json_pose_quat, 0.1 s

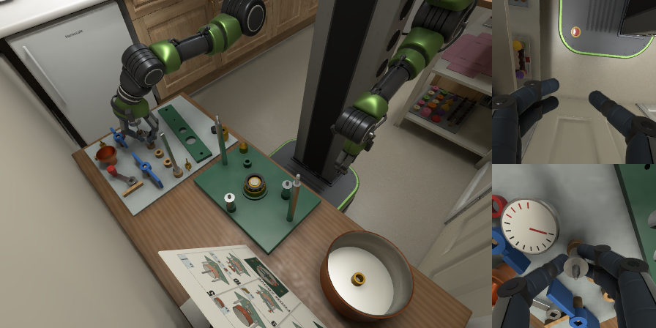R 579 -232 854, 1 0 -100, -86 51 -1, 7, tips 0 -13 145, 12 12 146, -12 11 146. L 151 221 728, 0 0 -100, -100 0 0, 34, tips 0 26 146, 12 -25 147, -12 -25 147. Base. Camera 725 387 1429, -39 -46 -80, -72 70 -4
{"right": {"position": [0.579, -0.232, 0.854], "rotation": [0.002, -0.494, 0.870, -0.003], "gripper": 0.007, "thumb": [0.000, -0.013, 0.145], "index": [0.012, 0.012, 0.146], "middle": [-0.012, 0.011, 0.146]}, "left": {"position": [0.151, 0.221, 0.728], "rotation": [0.000, 0.708, -0.706, 0.002], "gripper": 0.034, "thumb": [0.000, 0.026, 0.146], "index": [0.012, -0.025, 0.147], "middle": [-0.012, -0.025, 0.147]}, "base": [0.000, 0.000, 0.000]}

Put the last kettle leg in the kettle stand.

{"right": {"position": [0.579, -0.232, 0.860], "gripper": 0.000, "thumb": [0.000, 0.000, 0.139], "index": [0.012, 0.002, 0.142], "middle": [-0.012, 0.000, 0.141]}, "left": {"position": [0.152, 0.221, 0.728]}}
